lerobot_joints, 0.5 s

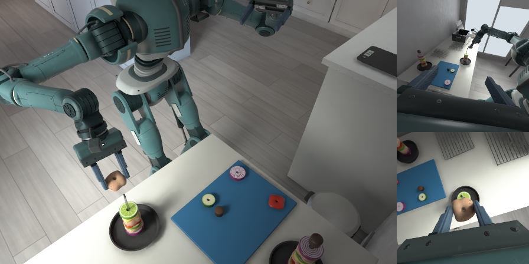R joints 120 103 -110 118 -104 78 27, 388 -497 231, 44 -10 -89, -21 -98 1, 48. L joints 55 39 -16 116 -71 80 -24, 403 98 436, 11 -93 -36, -99 -7 -12, 110. Torso joints 415. Base. Camera 829 -681 853, -45 52 -72, 75 66 0
{"right_j1.pos": 119.5, "right_j2.pos": 103.2, "right_j3.pos": -109.5, "right_j4.pos": 117.5, "right_j5.pos": -104.0, "right_j6.pos": 77.6, "right_j7.pos": 27.5, "right_grip.pos": 44, "left_j1.pos": 55.1, "left_j2.pos": 39.3, "left_j3.pos": -15.7, "left_j4.pos": 116.1, "left_j5.pos": -71.3, "left_j6.pos": 79.7, "left_j7.pos": -24.1, "left_grip.pos": 100, "t1.pos": 415.3, "forward.pos": 0.0, "left.pos": 0.0, "turn_left.pos": 0.0}

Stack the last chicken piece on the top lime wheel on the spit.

{"right_j1.pos": 116.9, "right_j2.pos": 97.2, "right_j3.pos": -111.6, "right_j4.pos": 111.5, "right_j5.pos": -103.9, "right_j6.pos": 72.3, "right_j7.pos": 28.3, "right_grip.pos": 42, "left_j1.pos": 55.1, "left_j2.pos": 39.4, "left_j3.pos": -15.7, "left_j4.pos": 116.1, "left_j5.pos": -71.3, "left_j6.pos": 79.7, "left_j7.pos": -24.1, "left_grip.pos": 100, "t1.pos": 415.3, "forward.pos": 0.0, "left.pos": 0.0, "turn_left.pos": 0.0}
